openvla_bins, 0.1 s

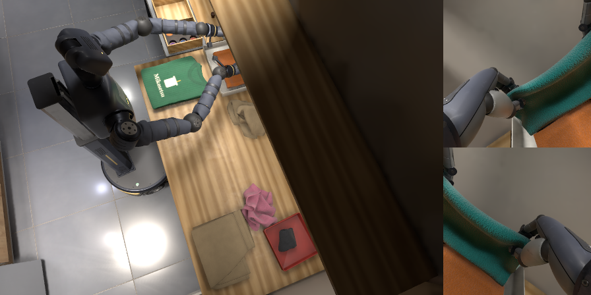R 146 -457 1493, 45 -1 90, 74 -55 -38, 1, tips 20 42 122, 21 60 126, 5 58 126, -12 48 119, -27 53 109. L 80 -634 1544, 53 18 83, -83 30 46, 1, tips 19 -42 123, 21 -60 126, 3 -56 125, -13 -51 122, -27 -53 109. Base. Camera 2136, 7 -31 -95

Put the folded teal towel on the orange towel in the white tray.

122 132 134 125 122 128 0 128 129 127 128 128 128 128 128 128 128 128 128 128 128 128 122 132 134 128 122 130 0 128 128 128 128 128 128 128 128 128 128 128 128 128 128 128 128 128 128
